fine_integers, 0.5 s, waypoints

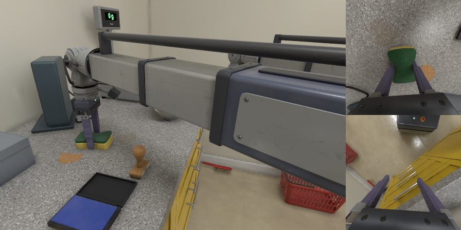R 653 -128 18, 0 0 -100, 0 100 0, 80. L 699 385 18, 0 -1 -100, -87 49 0, 45. Camera 123 433 341, 80 -45 -40, -48 -88 2
65271,-12773,1845,0,-31404,-2,8000,69907,38521,1848,15835,-27072,75,4529

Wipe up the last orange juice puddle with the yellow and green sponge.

65278,-12743,1881,1,-31407,5,8000,65428,45066,1823,15860,-27095,-15,4305
